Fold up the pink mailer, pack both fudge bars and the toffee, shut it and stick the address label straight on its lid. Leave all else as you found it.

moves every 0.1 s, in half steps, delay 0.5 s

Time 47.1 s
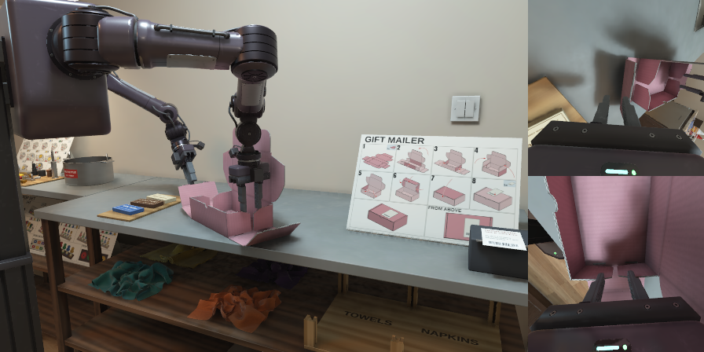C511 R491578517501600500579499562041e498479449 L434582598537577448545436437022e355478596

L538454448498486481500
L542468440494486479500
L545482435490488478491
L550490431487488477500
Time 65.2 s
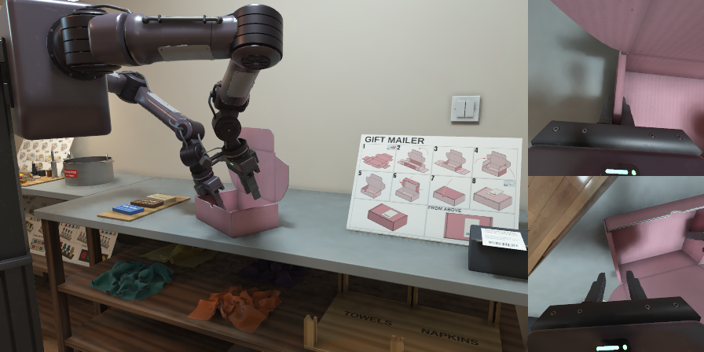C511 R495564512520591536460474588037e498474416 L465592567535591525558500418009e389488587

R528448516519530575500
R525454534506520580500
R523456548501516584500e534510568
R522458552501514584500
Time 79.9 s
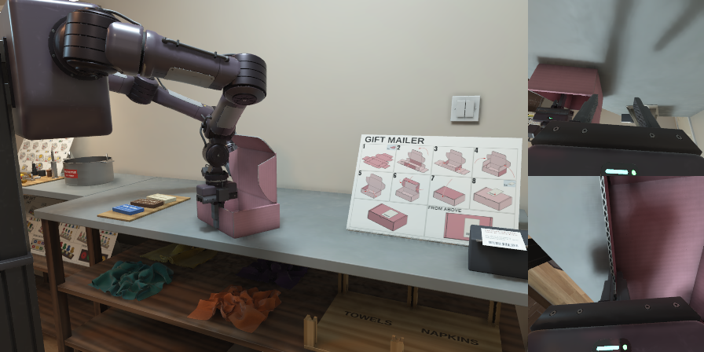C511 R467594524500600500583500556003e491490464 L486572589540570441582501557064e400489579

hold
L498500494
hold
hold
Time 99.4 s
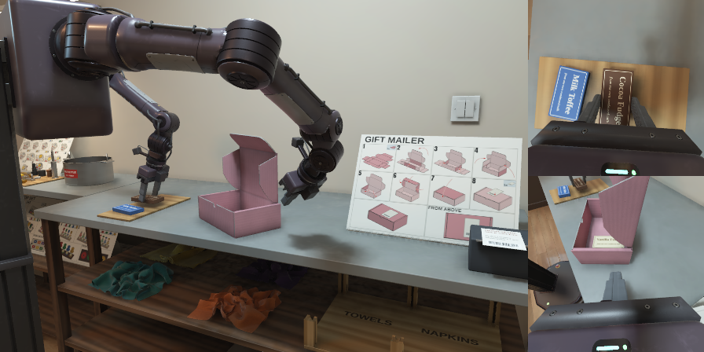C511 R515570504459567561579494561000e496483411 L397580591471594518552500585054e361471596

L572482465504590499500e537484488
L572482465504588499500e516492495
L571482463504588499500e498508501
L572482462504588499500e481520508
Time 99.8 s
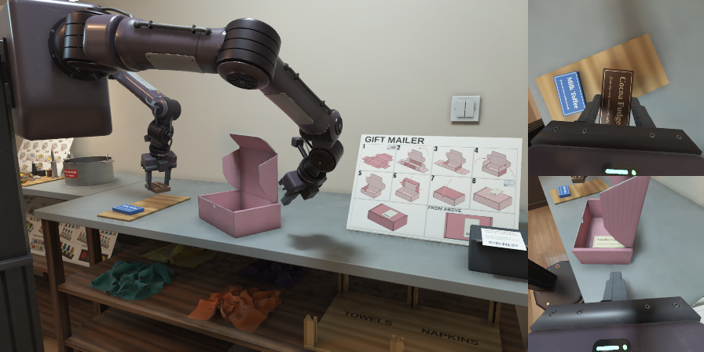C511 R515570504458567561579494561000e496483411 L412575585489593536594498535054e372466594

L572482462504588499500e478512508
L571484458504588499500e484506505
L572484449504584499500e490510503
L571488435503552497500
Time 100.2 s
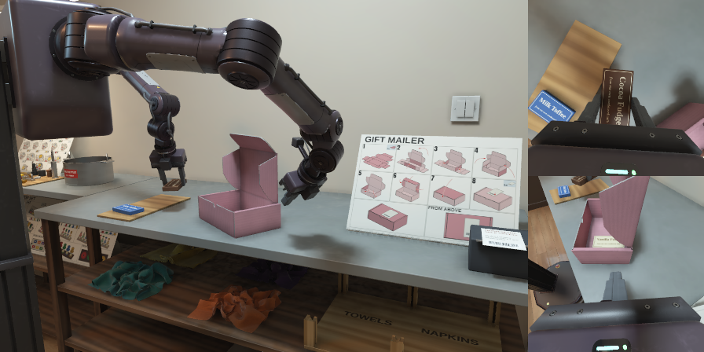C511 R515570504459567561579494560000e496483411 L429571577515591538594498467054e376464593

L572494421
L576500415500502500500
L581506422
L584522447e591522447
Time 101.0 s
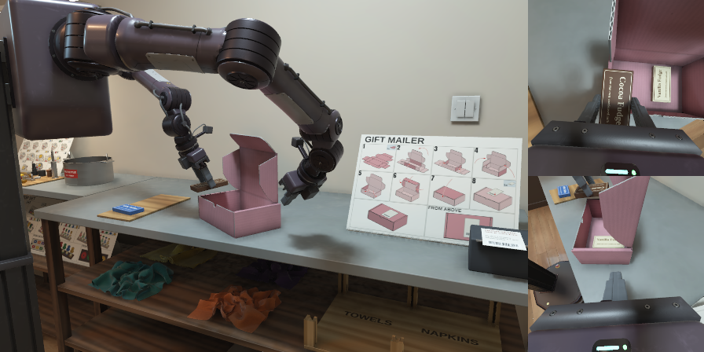C511 R515570504459567561579494560000e496483411 L464569549536590524554500416054e394470585

L506560511495500507500
L502546506497500503500
L498532501498500501500
L496516501
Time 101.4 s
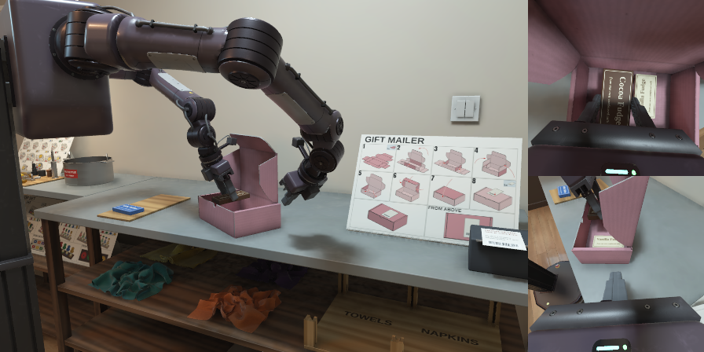C511 R515570504459567561579494560000e496483411 L476581548532592521555500416054e406478577

hold
hold
hold
hold
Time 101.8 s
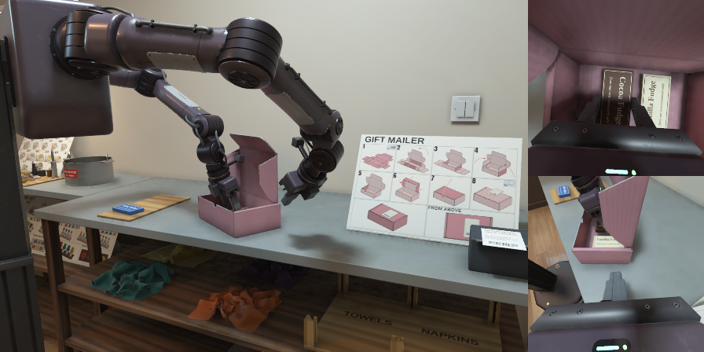C511 R515570504459567561579494560000e496483411 L477593549528594518555500416054e408484574

L496500501
hold
L494500502
hold
hold
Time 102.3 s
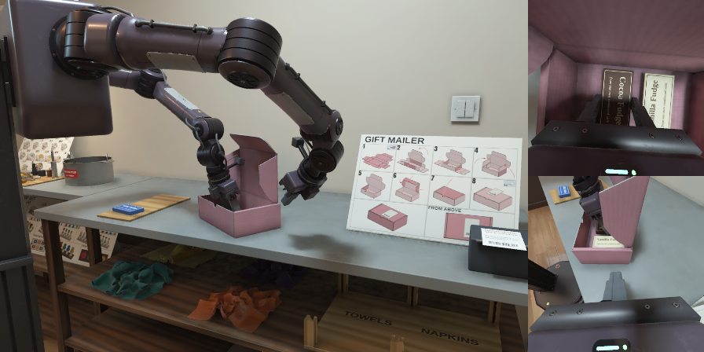C511 R515570504459567561579494560000e496483411 L477593549529594519554500416054e408485574

hold
L497500500500500500510
hold
hold
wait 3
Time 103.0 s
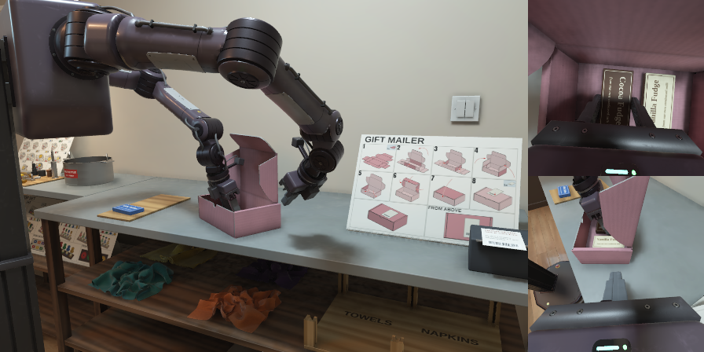C511 R515570504459567561579494560000e496483411 L477593550529594519554500416054e407485574

L492470496
L481424490502500496500
L463398486505500491500e477440529
L440402487508498488500e471440528
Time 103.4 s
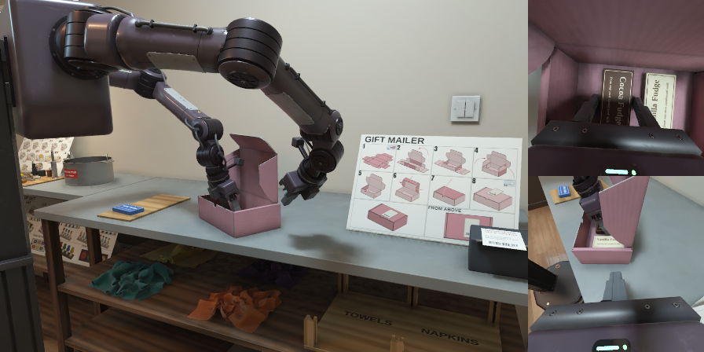C511 R515570504459567561579494561000e496483411 L477593550529594519554500416064e407485574

L424424505508498491500
L419452537503500495500
L418474567
L419486587
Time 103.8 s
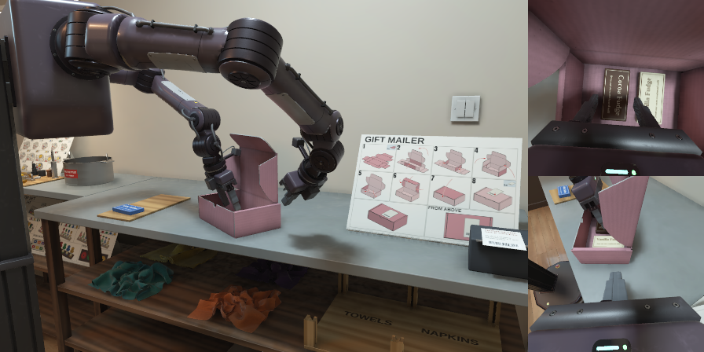C511 R515570504458567561579494561000e496483411 L473580547532593520554500416064e404477578

L419496584500488500504e399490538
L415502567500468500500e427494521
L413504545497446500507e459502510
L408508526496426501500
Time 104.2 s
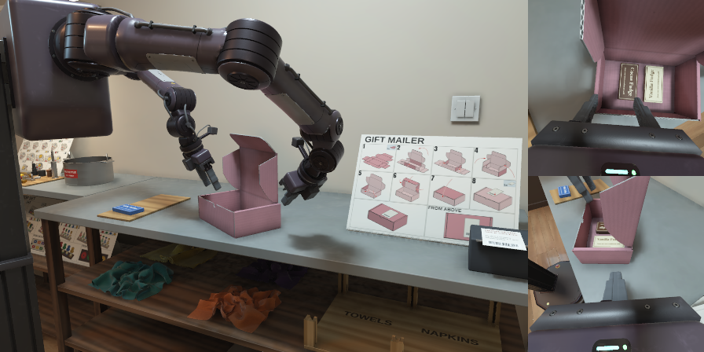C511 R515570504459567561579494561000e496483411 L454567557537590523554500416064e388468589

L403512517494414502509
L400512514494410502500e514514499
L400512514496408501503e523486494
L401512511496408501500e522470492
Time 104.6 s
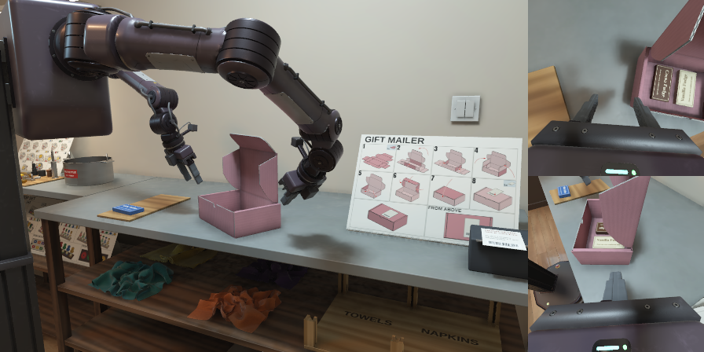C511 R515570504459567561579494561000e496483411 L435568570528591532577498437068e370467595

L399510510497410503503e499476498
L399510510495410504500e471494506
L400512507494408502500
L403512507496410501500
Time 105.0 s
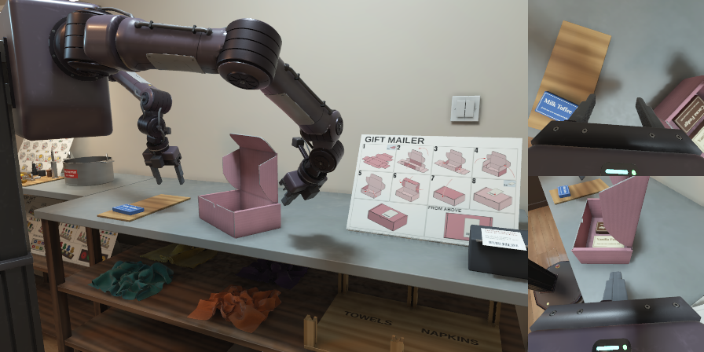C511 R515570504459567561579494561000e496483411 L414570573503592538600497500076e371468594

L424510505496432501500
L464504501497468500500
hold
hold
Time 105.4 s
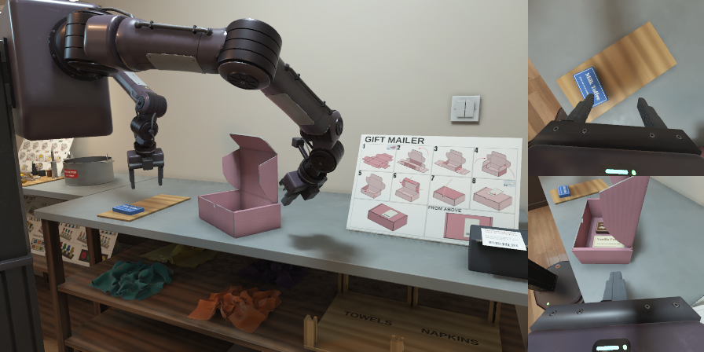C511 R515570504459567561579494560000e496483411 L392573575478594527576499565079e364466596

hold
hold
hold
hold
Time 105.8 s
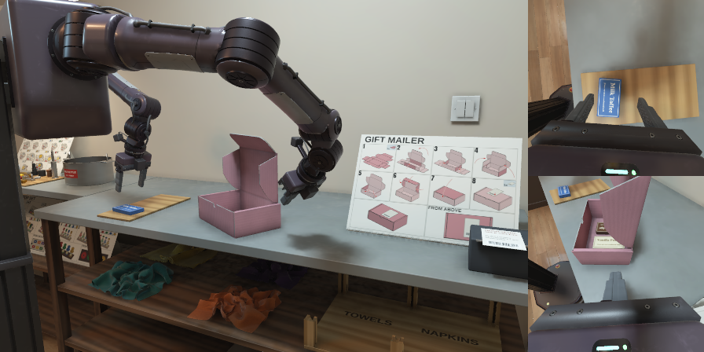C511 R515570504459567561579494561000e496483411 L385574576473594520559500581079e354468596

hold
L499498498
hold
hold
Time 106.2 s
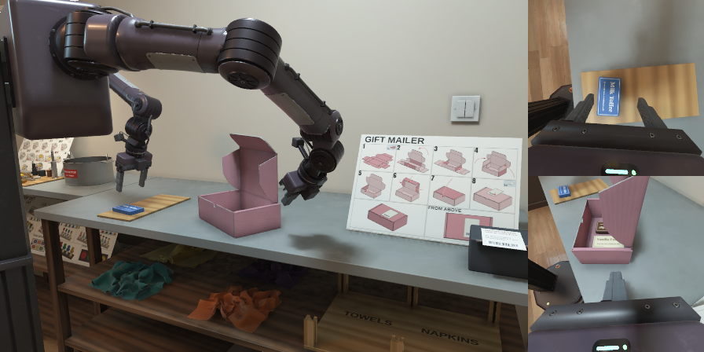C511 R515570504459567561579494561000e496483411 L385574576473594520560500580079e355468596

L491534486500498500500
L485568476
L489564483500498500500e537530501
L495544494
L499536498
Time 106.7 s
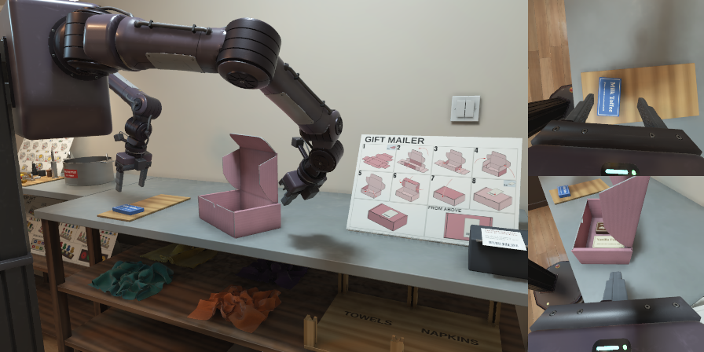C511 R515570504459567561579494560000e496483411 L385574576473594520560500580079e355468596

L496534498
L497520500
hold
hold
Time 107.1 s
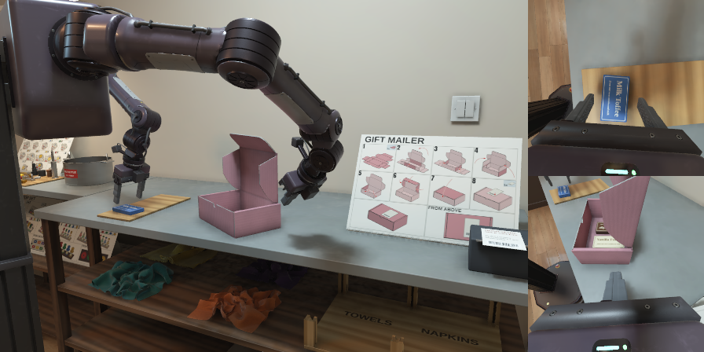C511 R515570504459567561579494561000e496483411 L383586572472594520558500581079e361474596

L499498498500500500460
L499500498500500500460
L497500500500500500460
hold
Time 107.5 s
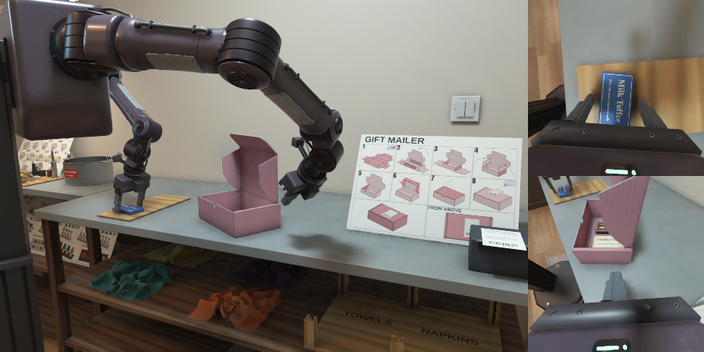C511 R515570504459567561579494560000e496483411 L383592572472594520558500581079e363477596

L497498500500500500460
L499498498500500500460
L499498498500500500490
L499500498500500500490
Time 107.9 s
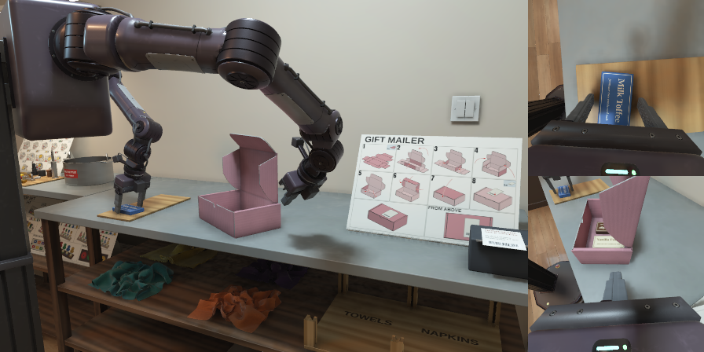C511 R515570504459567561579494560000e496483411 L383592572472594520558500581070e363477596

L497500500502500499490
hold
hold
hold
hold
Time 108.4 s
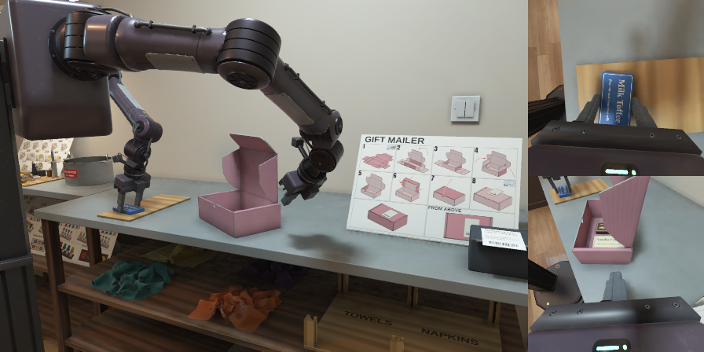C511 R515570504459567561579494561000e496483411 L383592572472594520558501581057e363477596

hold
L504454499500502500500
L514414499500512500500
L543426499503542500500e530458496
L572458500506572501500e569470490
L592474500506586501500e574480486
L597480496506588501500e564482484
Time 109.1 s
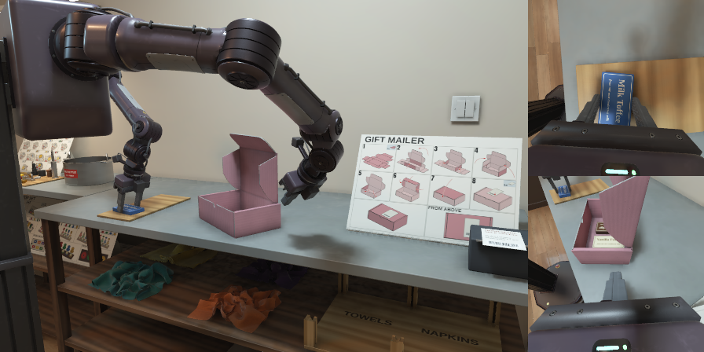C511 R515570504459567561579494560000e496483411 L383590572472594520558500581057e361475596

L597480496506588498500e545480486
L593480494506588498500e530480489
L592480492504588499500e511480494
L593482491504588499500e479502506
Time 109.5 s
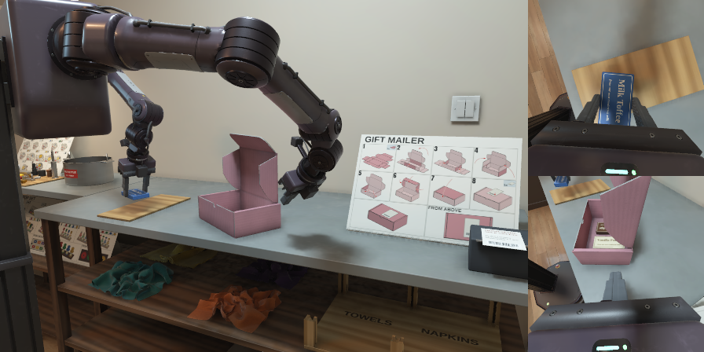C511 R515570504459567561579494561000e496483411 L395577572482593531585499552057e371468595

L596480491506588498500e460522514
L595480490506584498500e465512511
L589484476503572497500e500496500
L584486457502556499500
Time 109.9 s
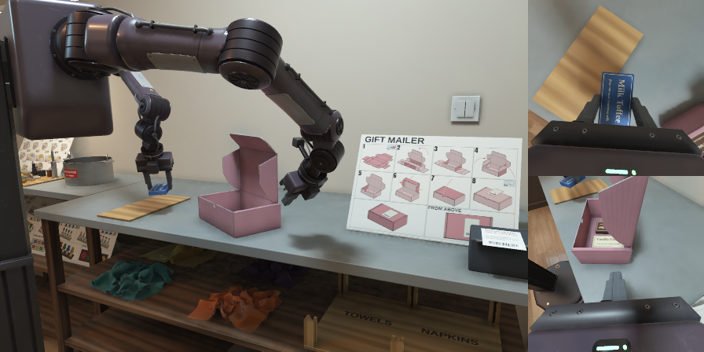C511 R515570504459567561579494561000e496483411 L418573571507592539599498487057e379464592

L578492431502532499500
L573496412
L571498406
L572500411e605516435
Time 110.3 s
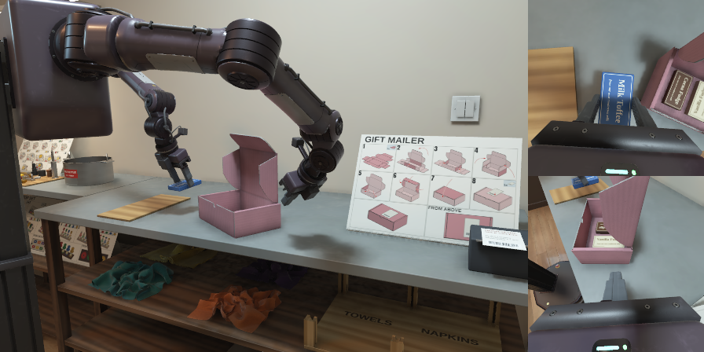C511 R515570504459567561579494560000e496483411 L442569567532590528566500425057e375465593

L579512433e585518436
L584526460
L572546488495502504500
L553562506492500509500
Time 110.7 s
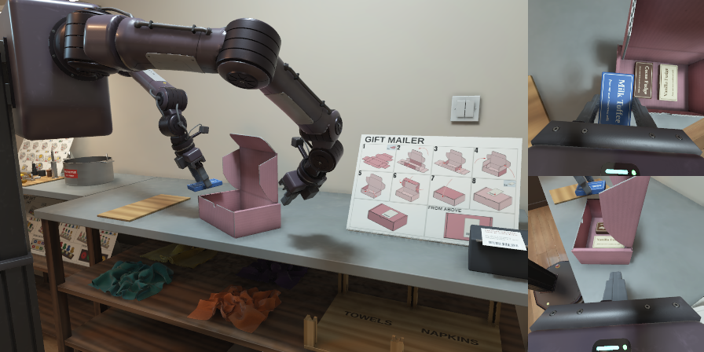C511 R515570504459567561579494560000e496483411 L459568550536590524555500416057e395467585

L530562512492500509500
L512556511494500508500
L501544507497500505500
L498530504
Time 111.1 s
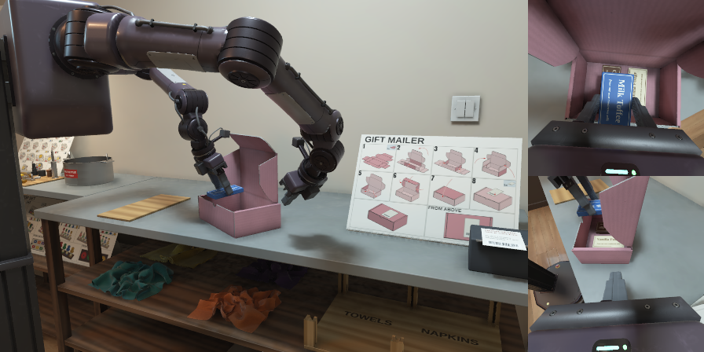C511 R515570504459567561579494560000e496482411 L475573539535590524555501416057e410473572

L497516503
hold
hold
L496502501500500500510
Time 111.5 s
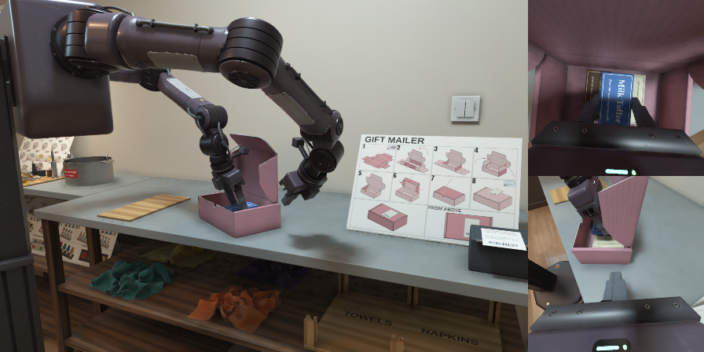C511 R515570504459567561579494561000e496482411 L482586541529594519555500416057e413481568

L496502501500500500509
hold
hold
L494490499499500498494
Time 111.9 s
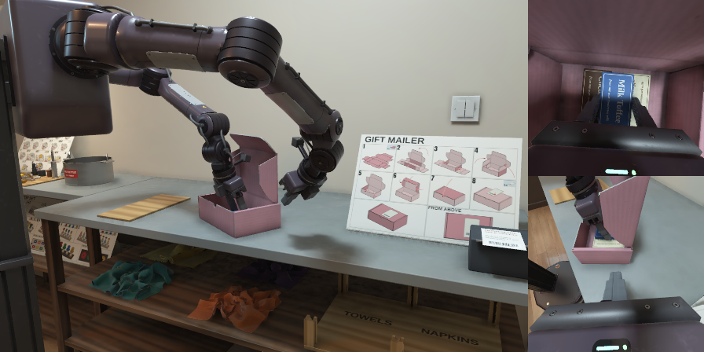C511 R515570504459567561579494560000e496482411 L482589541528594519555500416057e414483568

L484452493502500496500
R499500506501500502500 L473412483504496492494e491448515
R514514530504504505500 L470398473497478490500
R531530557506506511500 L471398464488460489495
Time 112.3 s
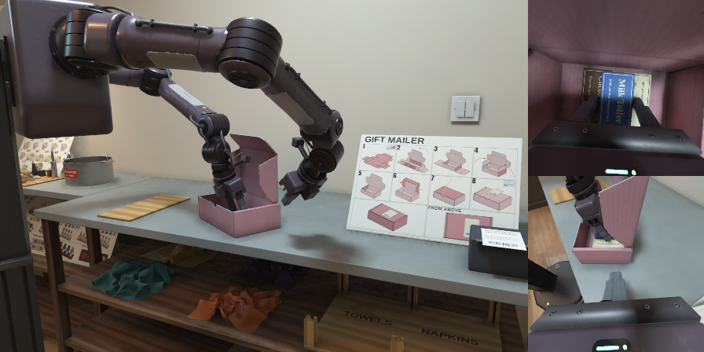C511 R515570504458567561579494561000e496482411 L482590541528594519555501416066e414483568

R540536571507506512500 L475398463482446491500
R538538575507508512500 L480398462478440492500e506442488
R517534571506506511500 L486396460475436492500e510412474
R487530567504504505500 L493396459475434492500e506406467
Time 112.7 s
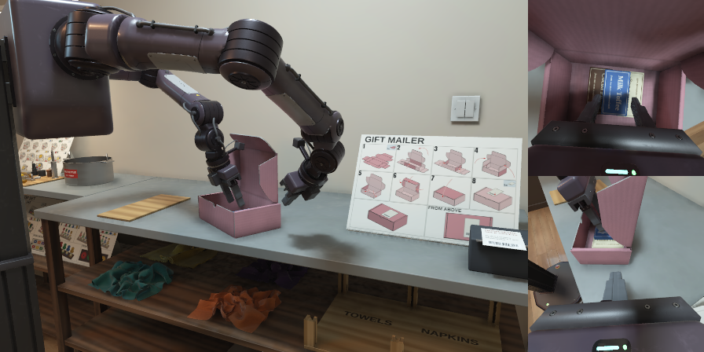C511 R517571506458566563580494559000e497485414 L478574537532592521560497420055e411474572

R461526566503504500500 L509402467476428489500e503404456
R447524559 L528408474476424486500e503408446
R464512535 L545412482476422486500e502420442
R488502510 L553422493476424486500e501440445
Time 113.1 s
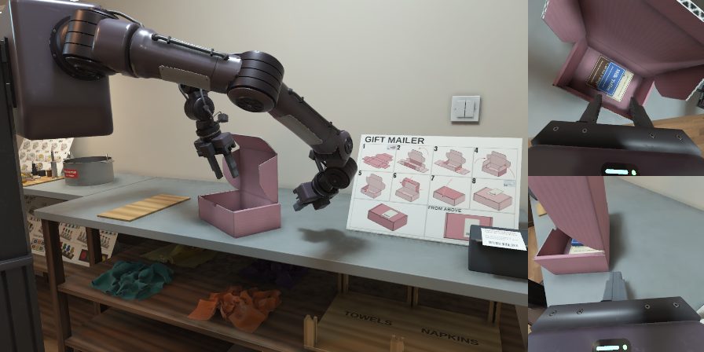C511 R525580523455558568583500556000e497495436 L474552529530593519587481455050e411461570

R497500503500500500500 L567446515484444490500e507468455
R497498500 L582466537489466493500e519498464
L589480552491476495500
L584488553493480495500
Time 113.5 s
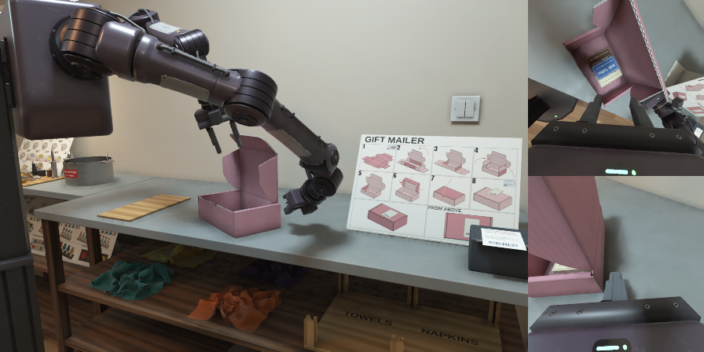C511 R517585534455557569584499555000e494500442 L482529523529594519592468521050e411441559

L549494532497488497500
L512496508
hold
hold
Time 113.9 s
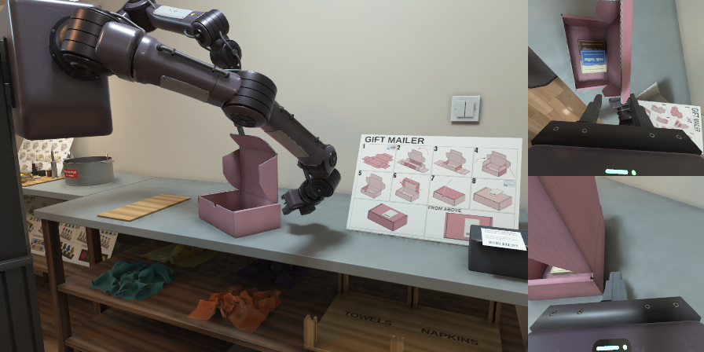C511 R517585534455557569584500555000e494501442 L498522530528594518582467547050e414438551

hold
hold
L497502503
R494496499 L497502503
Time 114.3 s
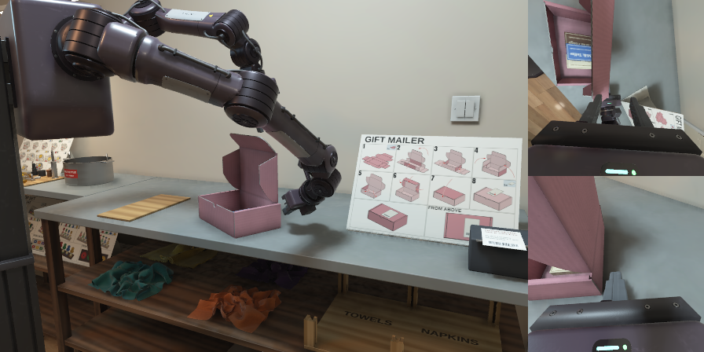C511 R517585534455557569584500555000e495500442 L505521534528594519579467551050e417441548

hold
hold
hold
hold
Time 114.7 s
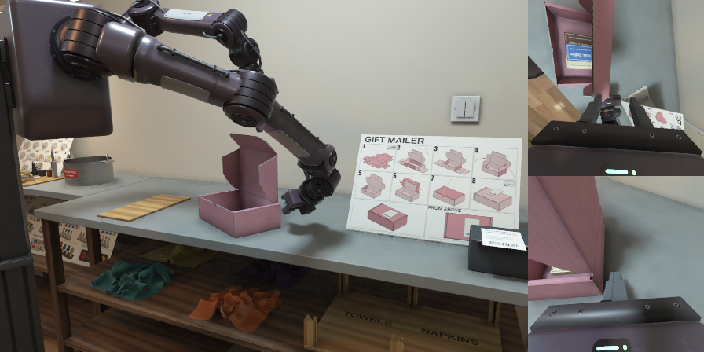C511 R517585534455557569584500555000e494501442 L505522534528594519579466551050e417441548

R484500490 L493518501
R475500482500502500500 L487538497499502498497
R480498485 L478540489
L471536483500500500500
L468538482500500503500
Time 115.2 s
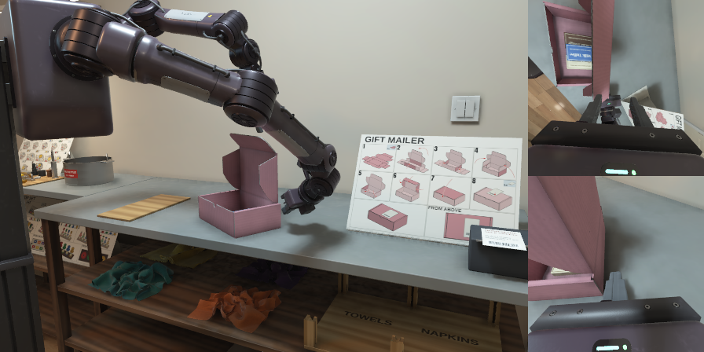C511 R516585534455557569584500555000e495500441 L505522534528594519579466551050e417441548

L468544482495500507504e507516502
L462548479495500509500
L456550474493500511511
L452552472492500512500
